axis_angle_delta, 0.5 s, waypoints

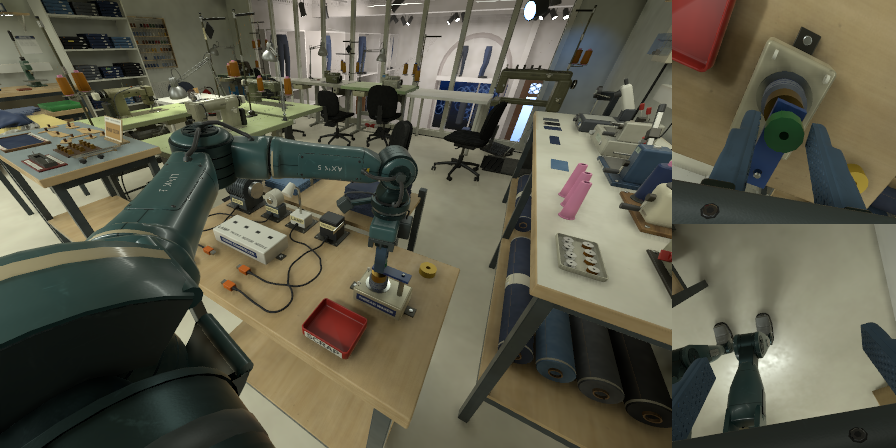R 378 -332 181, 0 0 -100, 0 -100 0, 110. L 467 263 118, -1 1 -100, 92 38 -1, 36. Base. Head 42 35. Camera 95 59 501, 61 55 -57, 67 -74 0

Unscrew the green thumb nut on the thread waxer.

right position: 0.0 0.0 0.0
left position: -0.1 0.0 -0.1; rotation: -0.01 0.01 -1.00 66.8
base: 0.0 0.0 0.0
